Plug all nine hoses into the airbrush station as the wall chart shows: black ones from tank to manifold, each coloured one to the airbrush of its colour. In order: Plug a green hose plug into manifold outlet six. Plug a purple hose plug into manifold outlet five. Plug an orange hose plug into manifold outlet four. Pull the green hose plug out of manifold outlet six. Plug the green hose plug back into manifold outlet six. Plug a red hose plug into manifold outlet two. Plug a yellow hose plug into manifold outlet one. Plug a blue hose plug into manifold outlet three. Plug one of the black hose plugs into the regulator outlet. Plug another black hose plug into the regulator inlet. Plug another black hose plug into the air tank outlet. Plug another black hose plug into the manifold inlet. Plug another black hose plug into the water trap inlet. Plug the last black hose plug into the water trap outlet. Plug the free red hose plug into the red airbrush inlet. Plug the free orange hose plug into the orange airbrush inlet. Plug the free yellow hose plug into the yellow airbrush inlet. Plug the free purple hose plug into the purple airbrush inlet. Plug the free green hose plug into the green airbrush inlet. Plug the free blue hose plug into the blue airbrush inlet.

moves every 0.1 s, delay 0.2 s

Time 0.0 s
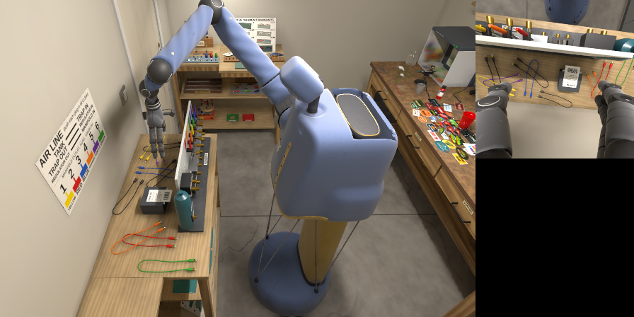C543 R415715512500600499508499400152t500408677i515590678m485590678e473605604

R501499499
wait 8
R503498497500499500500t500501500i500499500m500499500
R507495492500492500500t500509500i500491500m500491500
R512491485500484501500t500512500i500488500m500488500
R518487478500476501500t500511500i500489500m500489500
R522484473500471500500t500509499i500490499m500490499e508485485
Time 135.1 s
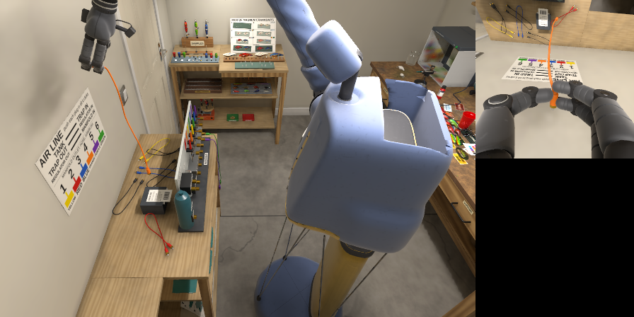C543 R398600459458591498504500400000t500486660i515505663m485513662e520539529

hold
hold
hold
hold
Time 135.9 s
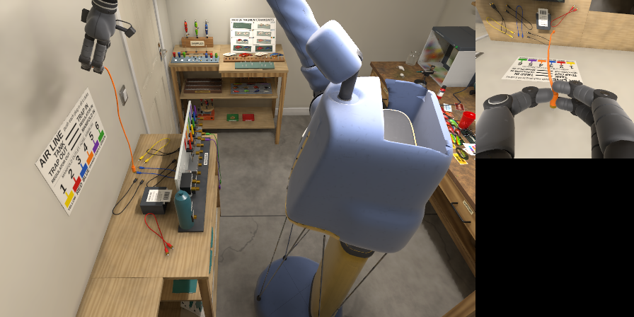C543 R398600459458591498504500400000t500486660i515505663m485513662e520539529

hold
hold
hold
hold
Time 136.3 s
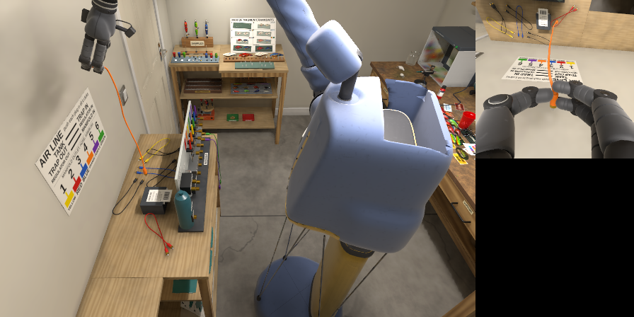C543 R398600459458591498504500400000t500486660i515505663m485513662e520539529

hold
hold
hold
hold
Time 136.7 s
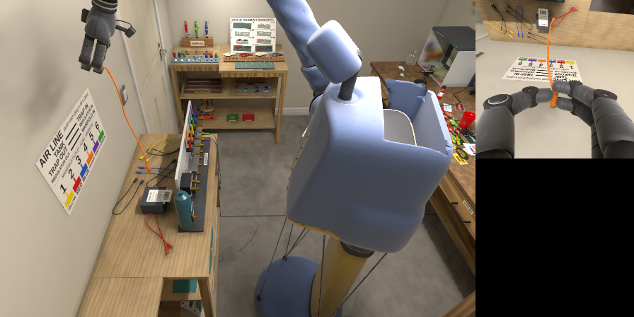C543 R398600459458591498504500400000t500486660i515505663m485513662e520539529

hold
hold
hold
hold
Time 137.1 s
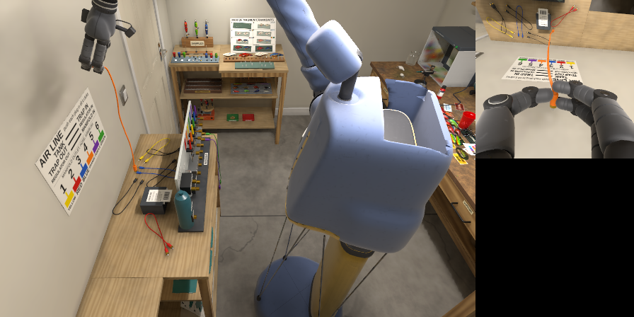C543 R398600459458591498504500400000t500486659i515505663m485513662e520539529

hold
hold
R505499503
R509500509
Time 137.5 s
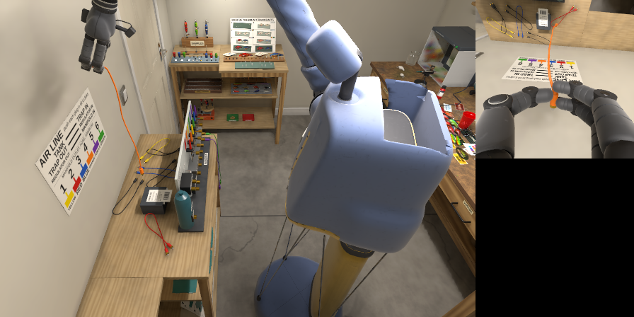C543 R398600459458591498504500400001t500486659i515505663m485513662e520539529

R514500517
R518500522
R522501527
R525502530500500499500i500487490m500486492e518499533
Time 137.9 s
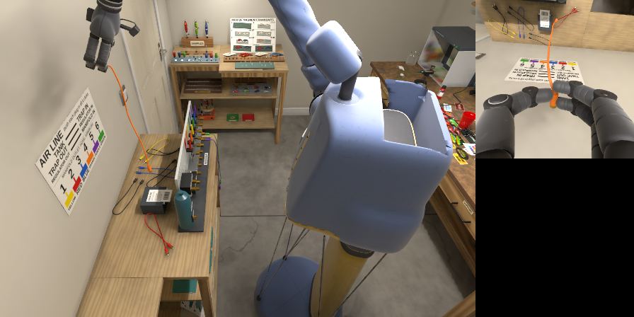C543 R401600464458591499504500400001t500486659i515505663m485513662e522539534

R528502535500500498500e521499535
R531502538500500497500t500516489i500485489m500485491e523500537
R535502544500500497500t500518488i500484488m500483490e526503542
R539503551500500497500t500520487i500483487m500482489e531505546
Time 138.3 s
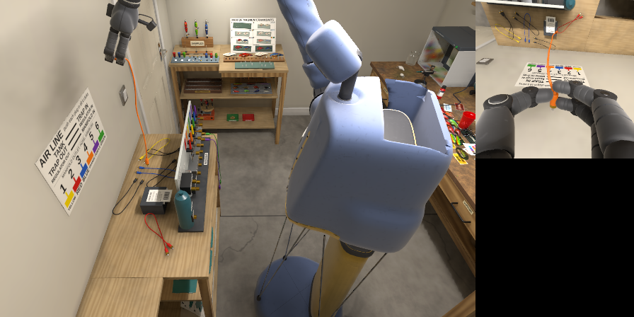C543 R410601478458591498504500400001t500486659i515505663m485513662e530538550

R544504558500500497500e537507550
R546504562501500496500e540509550
R548505564501501495500e542511548
R548505563500501494500e543513544
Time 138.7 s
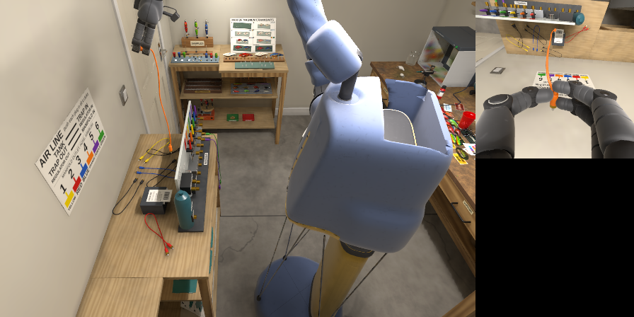C543 R425603500461592498504500400000t500486659i515505663m485513661e544540570

R548505563501500494500e544515541
R548506563501500494500e544516538
R547510563501501494500e542518536
R547514562501501494500e540521534
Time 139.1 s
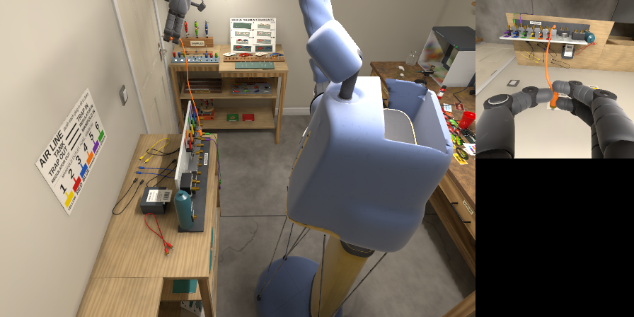C543 R444606529466594498504499400000t500486659i515505663m485513661e563545591

R544521558501500494500e536524533
R540528554501500493500e532525530
R535535547501501493500e528524526
R531540540501501494500e524523523
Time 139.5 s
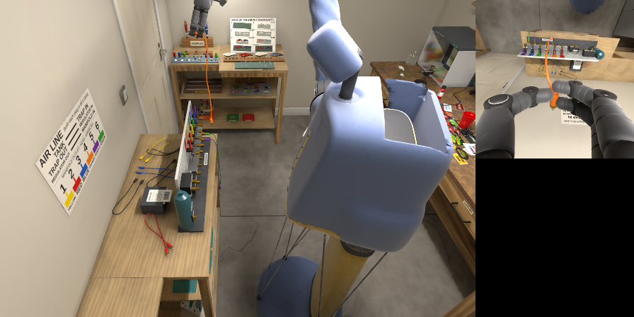C543 R463613556472596498504499400000t500486659i515505663m485513661e580555607

R527544534501500494500e520523522
R524548531501500494500e516525522
R521555527502501495500e511529523
R519562523502501495500e505532524
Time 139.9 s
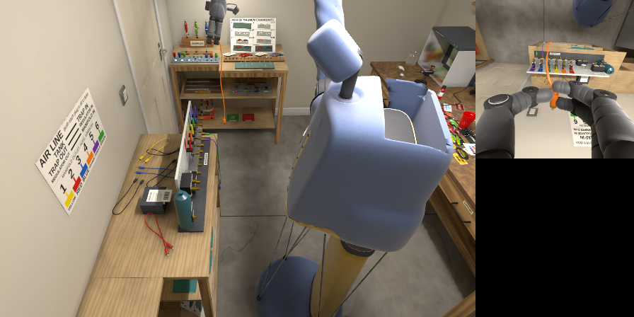C543 R475630575480598498504499400000t500486659i515505663m485513661e591565618

R514570517502500495500e498534524
R509576510503500495500e491533522
R505578503503500496500e486531519
R502579499503500497500e482529517
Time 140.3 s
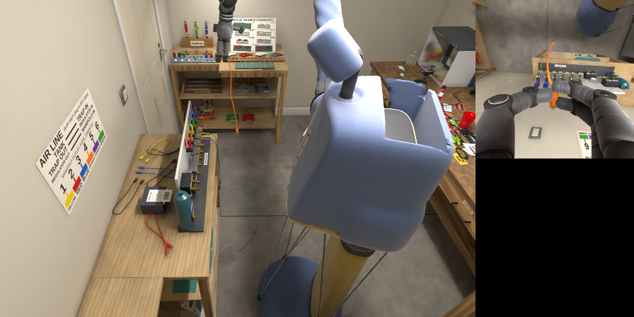C543 R482657586487599500503501400000t500486660i515505662m485513661e593577627

R502579498503500498500e479528515
R502580498503500498500e476529515
R501580498503500499500e471528512
R500580498503500499500e467528510
